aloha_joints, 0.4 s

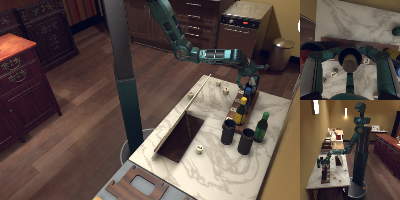R joints 31 21 76 37 -60 111, 557 -227 145, 25 -17 -95, -89 -42 -16, 54, tips 0 -35 152, 30 18 152, -31 18 153. Torso joints 830. Base. Camera -140 -1142 946, 10 76 -64, 98 -19 -7
[0.548, 0.358, 1.333, 0.642, -1.045, 1.930, 0.36, 0.000, -0.035, 0.152, 0.030, 0.018, 0.152, -0.031, 0.018, 0.153, 0.830, 0.000, 0.000, 0.000]

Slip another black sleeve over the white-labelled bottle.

[0.548, 0.358, 1.363, 0.632, -1.068, 1.950, 0.40, 0.000, -0.037, 0.152, 0.034, 0.019, 0.153, -0.034, 0.019, 0.153, 0.830, 0.000, 0.000, 0.000]
